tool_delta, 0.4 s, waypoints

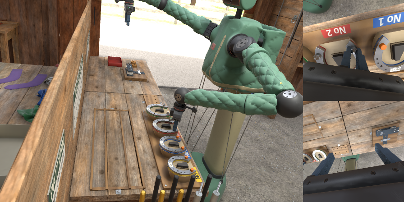R -134 294 1807, 0 100 0, -20 0 98, 110. L 246 729 1167, 0 100 0, -24 0 -97, 14. Base. Camera 1664, 7 44 89, 99 -15 0

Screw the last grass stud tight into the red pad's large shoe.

R500500500500500500500 L501499500500500604495 B500500500
